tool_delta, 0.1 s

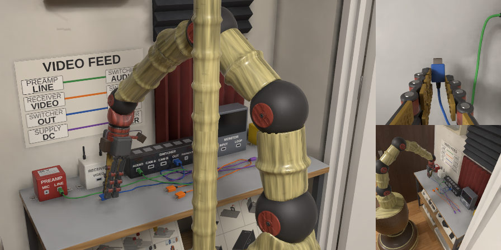R -234 659 1182, -18 98 -10, -60 -2 80, 19. Camera 1498, 0 36 93, 100 0 0

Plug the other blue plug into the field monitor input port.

R464490469479495512481
